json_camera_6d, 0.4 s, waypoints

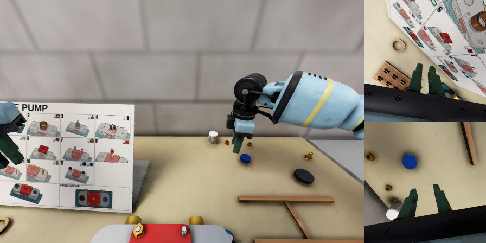R 191 86 466, 1 86 51, -23 50 -83, 34. L -386 86 290, 0 86 52, 87 -26 43, 14. Base. Camera 408, 0 -86 -51
{"right": {"position": [0.191, 0.086, 0.466], "rotation": [0.974, 0.105, -0.202, -0.227, 0.504, -0.833], "gripper": 0.034}, "left": {"position": [-0.386, 0.086, 0.290], "rotation": [-0.498, -0.450, 0.741, 0.867, -0.257, 0.427], "gripper": 0.014}, "base": [0.000, 0.000, 0.000]}

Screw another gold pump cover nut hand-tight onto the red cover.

{"right": {"position": [0.267, 0.075, 0.537], "rotation": [0.969, -0.140, 0.205, 0.248, 0.504, -0.828], "gripper": 0.034}, "left": {"position": [-0.386, 0.086, 0.290], "rotation": [-0.498, -0.449, 0.742, 0.867, -0.257, 0.427], "gripper": 0.014}, "base": [0.000, 0.000, 0.000]}
